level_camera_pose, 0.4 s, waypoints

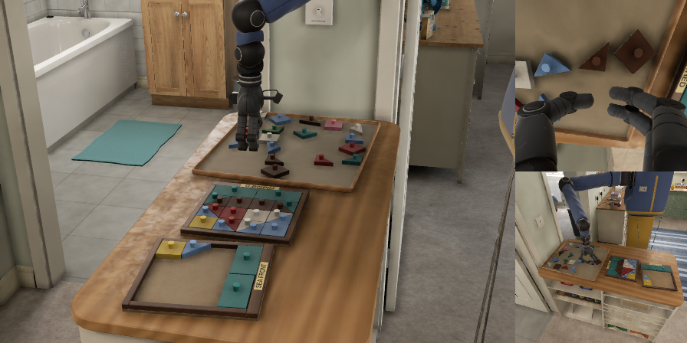R -30 720 1742, -1 100 0, -18 -1 -98, 22, tips 0 -23 159, 15 21 160, -15 21 160. Base. Camera 777, -1 42 91, 100 2 0
R493680686499600500482499402022t500500500i500500500m500500500 B500500500

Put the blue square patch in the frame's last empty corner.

R503680724499600500480500402021m500501500
